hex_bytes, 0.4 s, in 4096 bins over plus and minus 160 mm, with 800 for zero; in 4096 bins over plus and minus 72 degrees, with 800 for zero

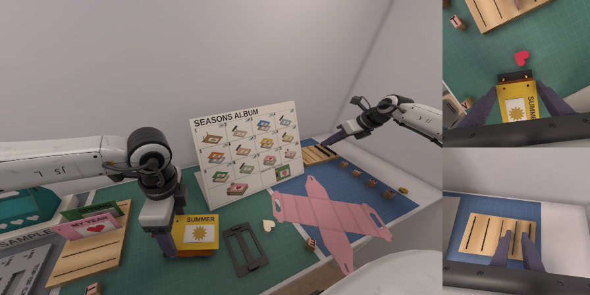R 488 390 582, -17 85 49, 95 1 31, 24. L -118 407 200, 0 100 0, -3 0 100, 90. Base. Head -26 36. Camera 1264, 0 58 81, 100 0 0

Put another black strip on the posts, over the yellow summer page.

7F27FB832800800800D0682680081280080080057D800800800800800
